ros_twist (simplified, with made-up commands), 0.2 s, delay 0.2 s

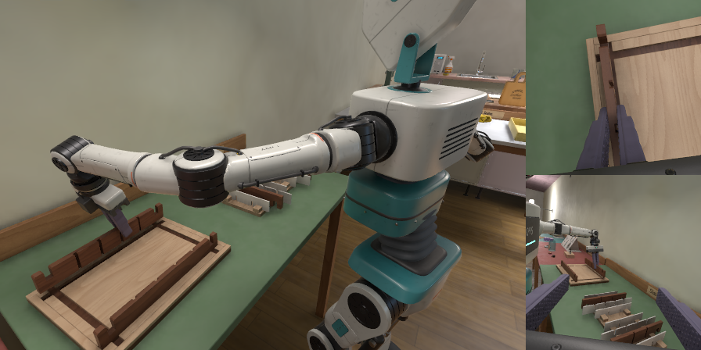R 325 -237 325, 23 97 -7, 97 -23 3, 128. L 430 639 73, 20 -23 -95, -92 -38 -10, 11. Base. Camera -266 721 538, 70 -56 -44, -61 -79 2

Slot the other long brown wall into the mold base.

right_twist: {linear: {x: 0.000, y: 0.000, z: 0.000}, angular: {x: 0.00, y: 0.00, z: 0.00}}
right_gripper: {position: 0.128}
left_twist: {linear: {x: 0.000, y: -0.001, z: -0.004}, angular: {x: 0.00, y: 0.00, z: 0.00}}
left_gripper: {position: 0.000}
cmd_vel: {linear: {x: 0.000, y: 0.000}, angular: {z: 0.00}}
